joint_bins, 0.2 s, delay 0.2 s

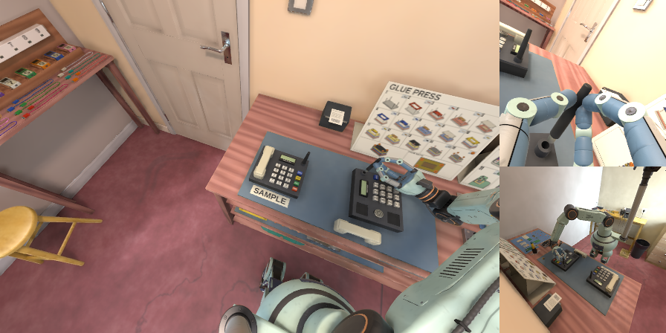R joints 33 63 84 82 100 -65, 521 -80 935, 36 93 2, 93 -36 3, 5, tips 0 -16 147, 6 5 146, -6 5 146. Torso joints 276. Base. Camera 33 235 1508, 44 18 -88, 38 -92 0

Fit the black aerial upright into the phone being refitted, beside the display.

128 129 128 128 128 128 1 128 128 128 128 128 128 128 128 128 128 128 128 128
